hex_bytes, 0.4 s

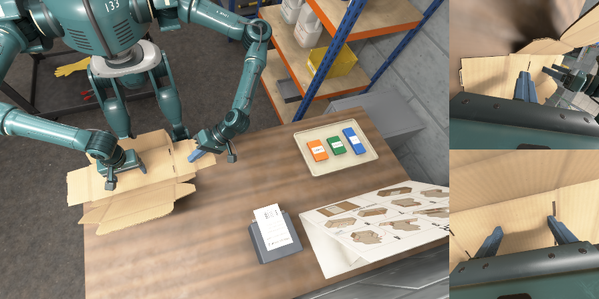R -306 758 284, 0 100 -1, -95 0 -32, 87. L -96 729 333, -70 65 -30, -62 -76 -20, 0. Base. Camera 1623, 2 89 45, 100 -2 0

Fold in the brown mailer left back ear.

800800800800800800352BD37AF84A77D8D37EDFFF800800800
